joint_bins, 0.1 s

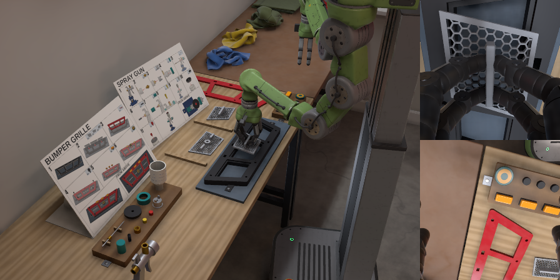R joints 72 -51 85 77 122 145 -39, 172 -474 217, 0 0 -100, 0 100 0, 126, tips 18 -74 147, 18 74 147, -18 74 147, -18 -74 147. L joints -37 -13 28 86 135 127 -21, 359 -11 73, 0 1 -100, 98 -22 0, 1, tips 18 8 146, 18 -9 146, -18 -9 146, -18 9 146. Torso joints 831. Base. Camera 225 1590 1209, 14 -80 -58, -99 -17 0

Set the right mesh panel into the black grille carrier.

128 128 128 128 128 128 128 255 128 128 128 128 128 128 128 128 128 128 128 128 117 135 125 122 129 127 139 0 128 128 128 128 128 128 128 128 128 128 128 128 128 128 128 128
